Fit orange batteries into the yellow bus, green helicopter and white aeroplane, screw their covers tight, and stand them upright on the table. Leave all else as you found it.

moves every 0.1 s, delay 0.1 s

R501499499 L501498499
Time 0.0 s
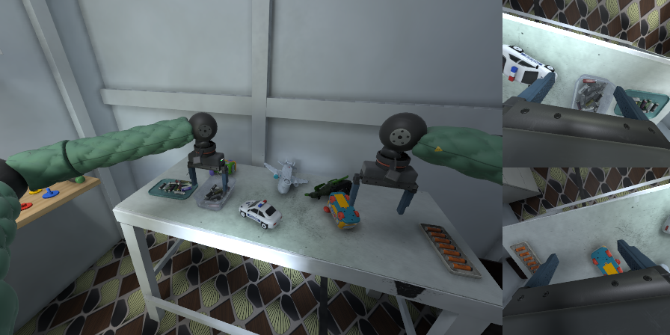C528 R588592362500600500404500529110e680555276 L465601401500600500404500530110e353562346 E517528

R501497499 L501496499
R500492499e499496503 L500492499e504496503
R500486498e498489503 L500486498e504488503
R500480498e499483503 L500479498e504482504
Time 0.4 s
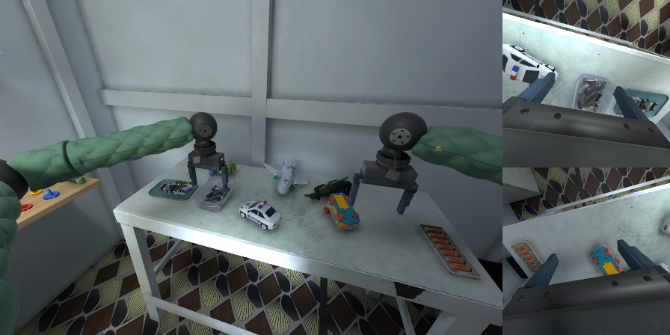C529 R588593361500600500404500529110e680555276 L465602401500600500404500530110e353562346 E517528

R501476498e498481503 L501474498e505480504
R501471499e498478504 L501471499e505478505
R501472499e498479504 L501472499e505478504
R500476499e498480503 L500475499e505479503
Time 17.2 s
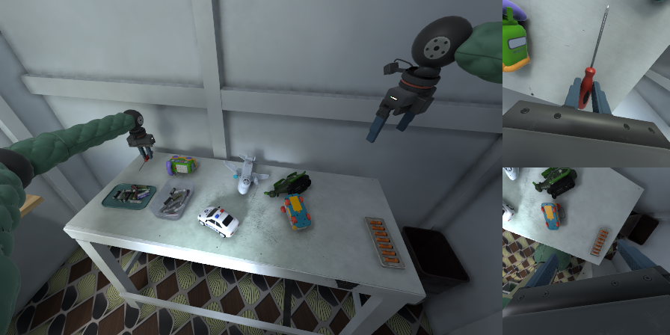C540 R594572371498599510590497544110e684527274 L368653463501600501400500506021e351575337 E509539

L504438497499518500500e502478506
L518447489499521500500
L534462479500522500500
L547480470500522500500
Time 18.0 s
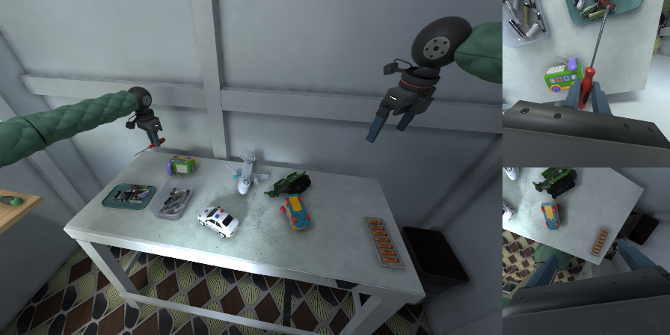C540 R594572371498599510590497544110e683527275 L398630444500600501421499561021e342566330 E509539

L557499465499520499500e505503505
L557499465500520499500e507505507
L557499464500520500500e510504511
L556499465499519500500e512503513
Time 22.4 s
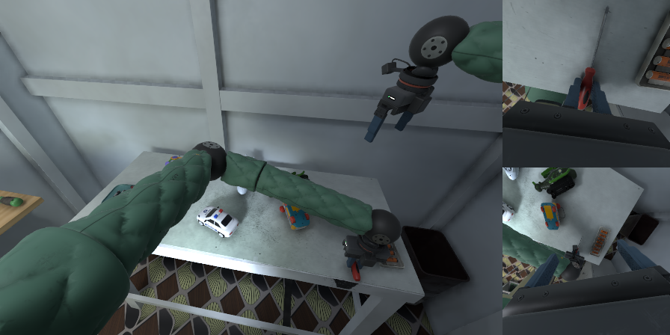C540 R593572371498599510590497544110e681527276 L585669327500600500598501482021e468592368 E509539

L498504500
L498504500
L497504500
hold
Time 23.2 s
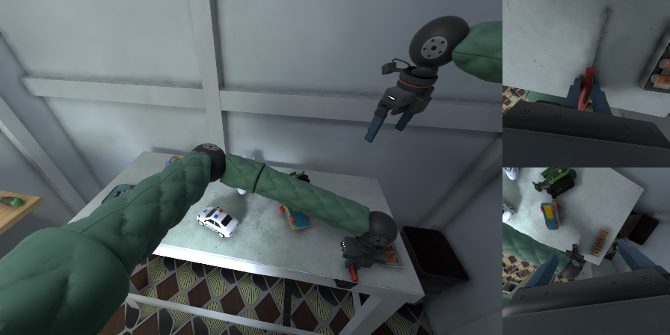C540 R593572371498599510590497544110e681527276 L585672328499600500598501483021e468593368 E509539

hold
hold
hold
L499499499500500500521
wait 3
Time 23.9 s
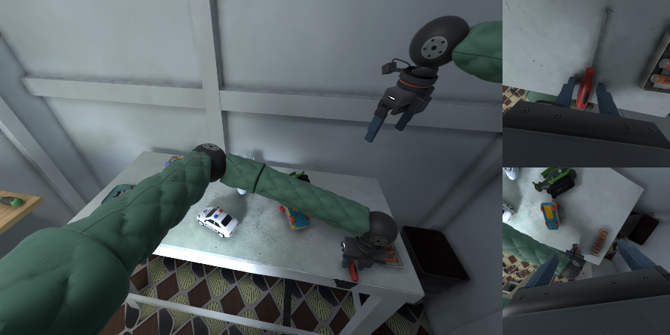C540 R593572371498599510590497544110e681527276 L585672328499600500598501483042e468593368 E509539

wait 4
L497499499
hold
L498499500
hold
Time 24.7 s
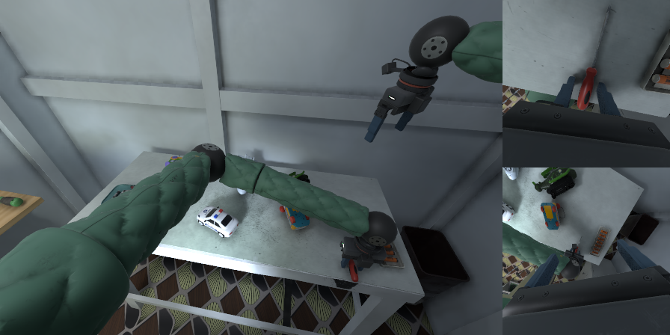C540 R593572371498599510590497544110e681527276 L584672328499600500598501483042e467593368 E509539

hold
L499484499
L496469500500498500500
L483459508501488500500
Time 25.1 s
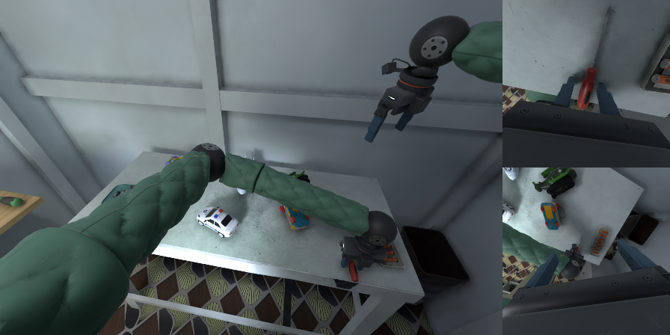C540 R593572371498599510590497544110e681527276 L584668328499600500599501483042e466590369 E509539

L468459516500476500500
L455464524500466499500
L449471527500461500500
L447473528500459500500e444493503
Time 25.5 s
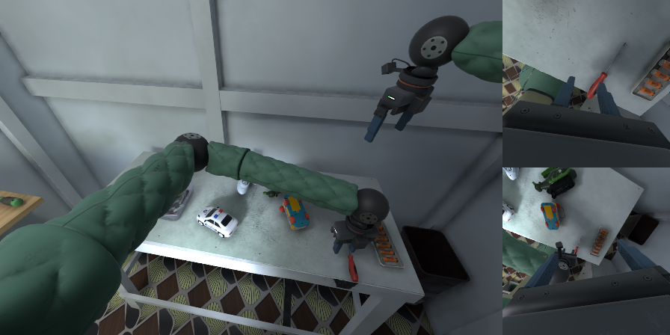C540 R593572371498599510590497544110e681527276 L569652336500600501597500522042e446586372 E509539

R499501498500500500479 L448473528500459500500
R492511497501501500500 L448474528500459500500
R483523497502502501476 L447474528500459500500
R473536498502503501500 L447474528500459500500
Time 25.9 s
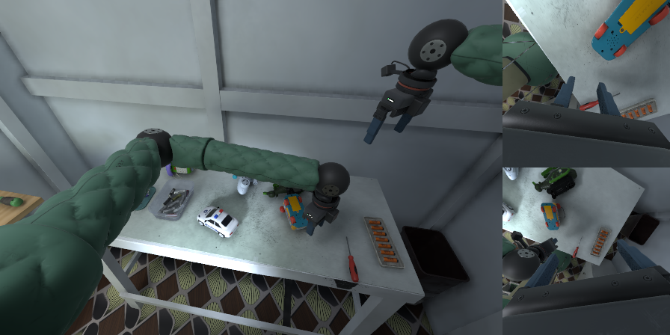C540 R591576371498599511590497543095e681529277 L547641348500600501567499575042e420582371 E509539

R466546497502504502500e492515522 L447473529500459500500e446490490
R463550497503505502500e490516524 L447474528499459500500e448488488
R463552495504505502500e489519526 L447473528500458500500
R463551495504505502500e486521529 L447473528500459500500
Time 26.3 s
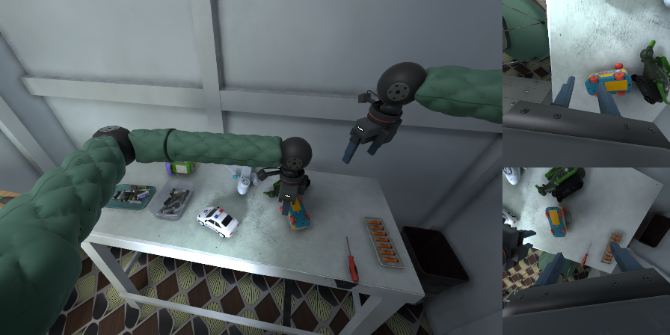C540 R577596370496599515593498537086e678535286 L525630361501600500510500599042e396577366 E509539

R464551495503504502500e484522531 L448473527500460501500
R463552495503504503500e482526532 L447473528500459501500
R463552496504505503500e481527532 L447473529500458500500
R464550497504505502500e480527532 L447474528500459500500
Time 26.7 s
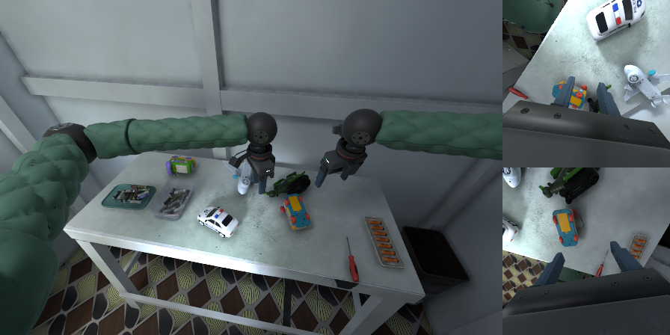C540 R562619368494598520595499531086e672544298 L503619373500600501451499587042e376571357 E509539

R465548496503504502500 L446473528500459500500
R472538496502503502500 L448474527500459500500
R481527497502502501500 L451475526500461500500
R491513498 L461479520500469500500
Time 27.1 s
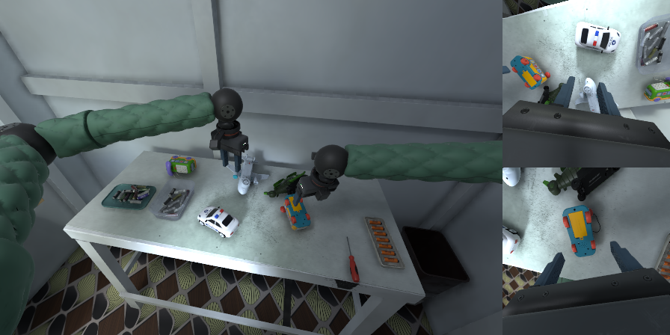C540 R549638367493597524597501525086e665554308 L480608386500600500409500542042e359566346 E509539

R498503498 L474485513500479500500
L488491507500489500500
hold
L501499499
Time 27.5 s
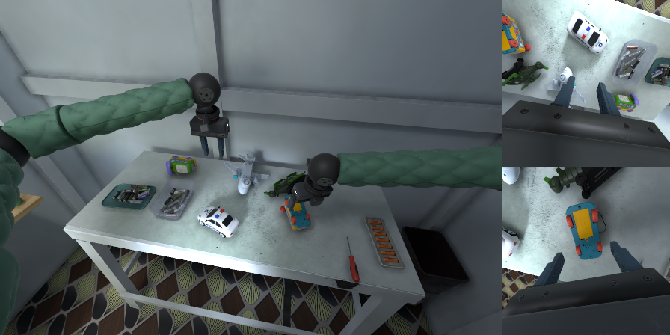C540 R548641367493597525597500525086e665555309 L470603392501600500401501516042e355565343 E509539

hold
hold
hold
R501497498 L502498498
R501497498 L503498498
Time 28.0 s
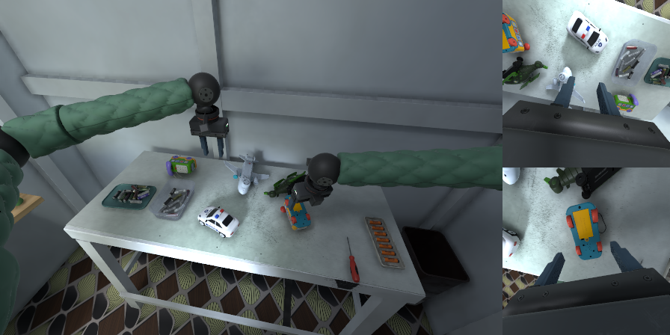C540 R548641367493597525597500525086e665555309 L470603391501600500401501517042e355565343 E509539

hold
hold
hold
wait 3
R500512502500501499500
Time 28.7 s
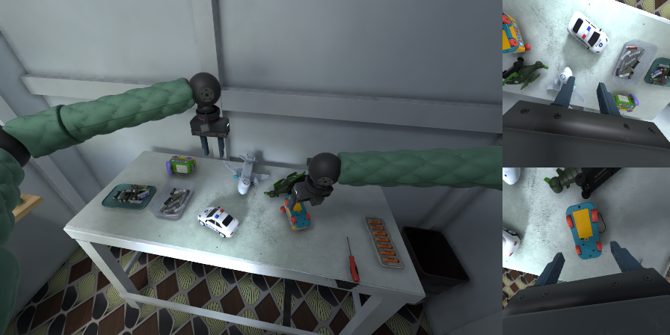C540 R548640367493597525597500525086e665555308 L471603391501600500401501517042e355565343 E509539

R499526505500502499500
R499535507500502499500
R499534508
R500526506e490513509
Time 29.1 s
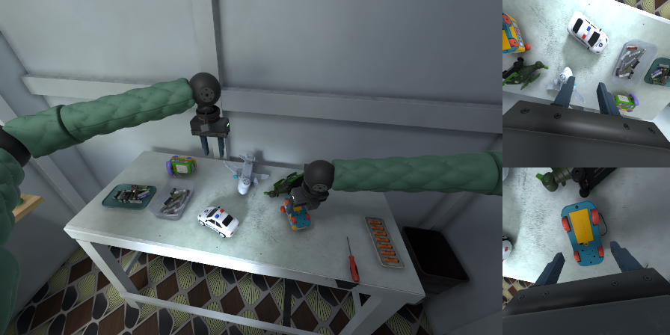C540 R547652370495597525597499523086e662563312 L471603391501600500401501517042e355565343 E509539

R500517503e492509507
R500507501 Le503499503
hold
R501499499500500500460
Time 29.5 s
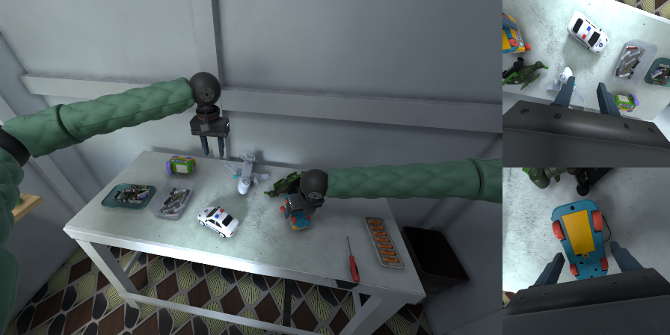C540 R547658371495597525597499523086e661564313 L471602391501600500401501517042e355563343 E509539

R501499499500500500460
R501499499500500500460
R500499499500500500460
R500499499500500500460
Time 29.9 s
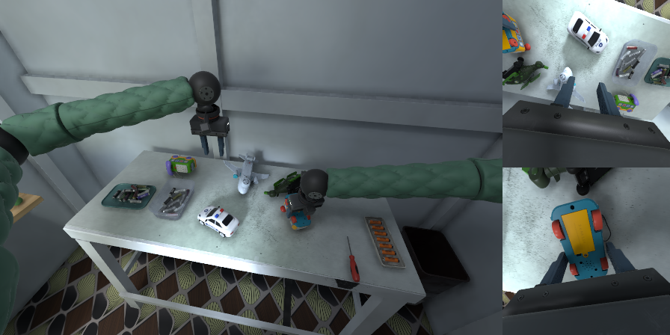C540 R547658371495597525597499523065e660564313 L471602391501600500401501517042e355563343 E509539

R500499499500500500490
R501499499500500500490
R501499499500500500490
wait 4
R500485499
R500471499
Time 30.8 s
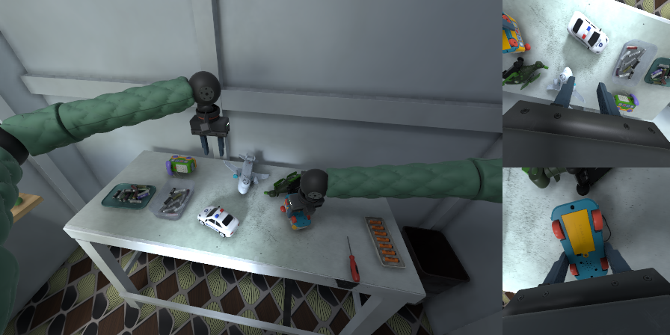C540 R547658371495597524597499523064e661563313 L471602391501600500401501517042e355563343 E509539

R499458499500501500500
R498452498500502500500
R496447498499503500500e498472502
R493443498497504500500e495469505
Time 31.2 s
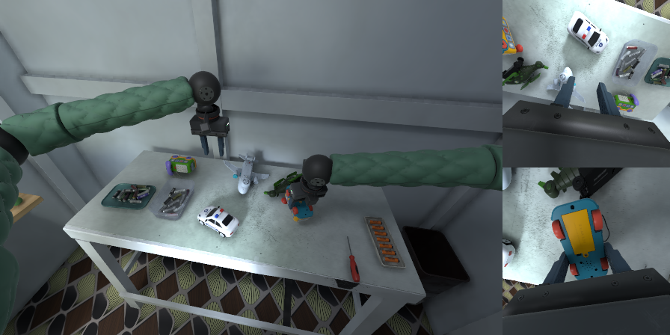C540 R546640371496597524598499521064e662552312 L471602391501600500401501517042e355563343 E509539

R491440497496506500500e491471507
R489439496495507500500e491472507
R489440496495507500500e490473507
R489438497496507500500e488470507 L503497499502500500518
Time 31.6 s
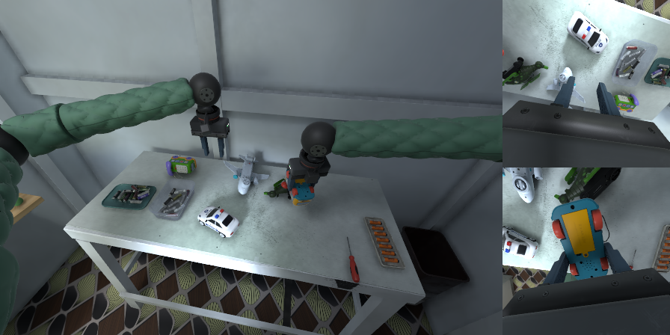C540 R542615370498598518599500512064e659539314 L471603391501600500401501517042e355563343 E509539

R489438497496507501500e487470506 L511497501508501498500
R489438497495507501500e488471505 L521497505516502496540
R490438496495507500500e486473506 L531496509526503493540
R490439496496507500500e485474506 L539494511533504490540
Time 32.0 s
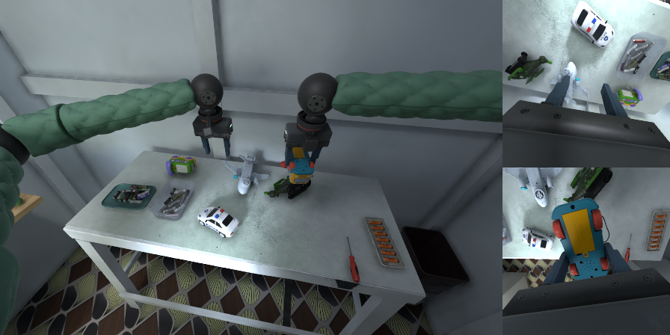C540 R537589369499599511600501501064e654525315 L477602393505598517402502519080e356564344 E509539

R489438496496507500500e484472505 L544493512536505489500
R489439497496507500500e483473505 L546491512537505489500
R489441497496506500500e482474505 L546490511537505489500
R491444497496506500500e483476504 L544488509537504489500
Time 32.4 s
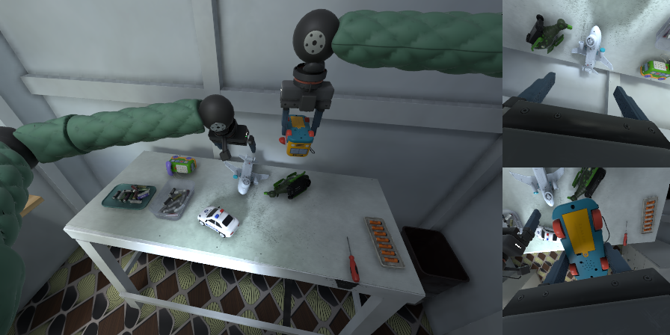C540 R532563368500600505600500491064e647512316 L495600399522575562404505527110e361571347 E509539

R493455497497505500500e486481503 L540488506536504490500
R495469497498504500500e490489503 L536487503534503490500
R497481498499502501500e493496504 L533487500533502491500
L531485497534502491500
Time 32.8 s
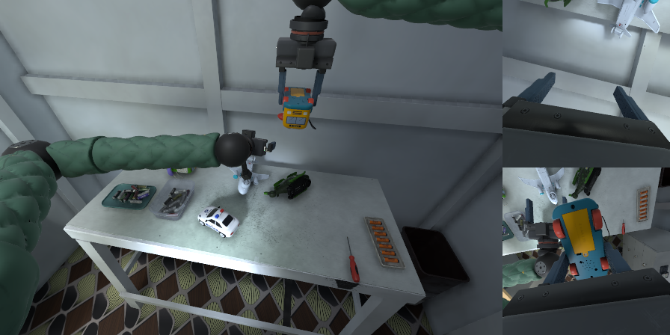C540 R529546367500600501599500484064e644504316 L511595402533532589406503534110e369584350 E509539

R501497499500500500500 L528484494535501491500
L524483490535500490500e525537503
L521482487535499490500e527524507
L518480482537498490500e529522508
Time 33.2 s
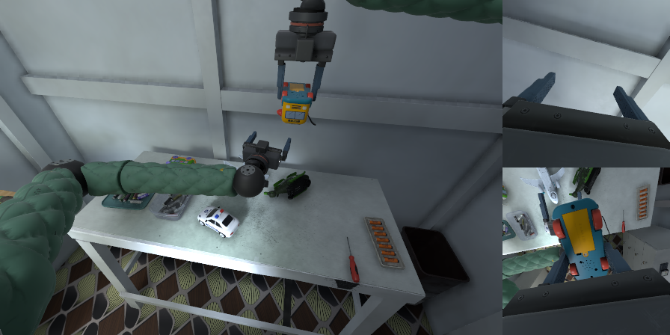C540 R529545367500600500599500484064e643504316 L522588399535481592406499535110e379598352 E509539

L516479478538497490500e531523507
R501499498 L513480474538496490500e532521507
L510480472538495489500e533514509
L509480471538495489500e534509511
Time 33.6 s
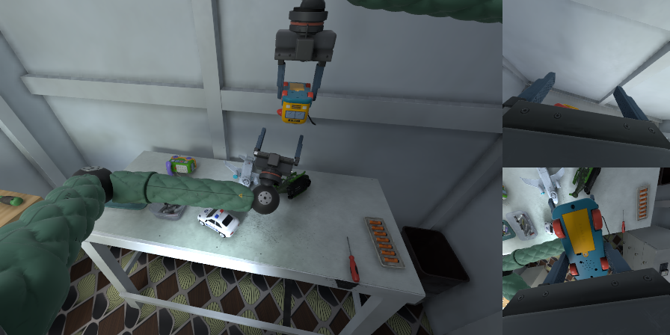C540 R529545367500600500599500484064e643504316 L528580390524431568404495529110e392606355 E509539

L509481470537495489500e535503513
L508483469536496489500e535497514
L508484471534496490500e533493514
L506488476528497492500e527493511
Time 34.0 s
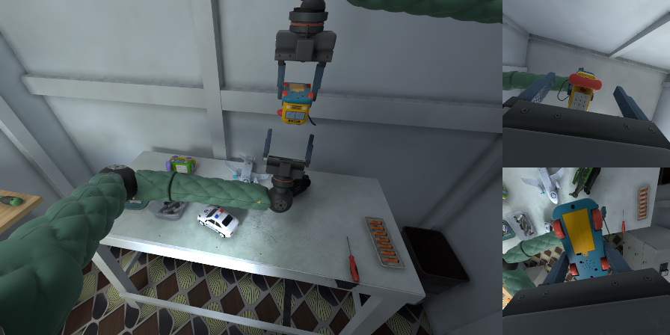C540 R529545367500600500599500484064e643504316 L532573377507403523402498520110e406605360 E509539

L504492484519498495500e519494508
L501496491510498497500
hold
hold
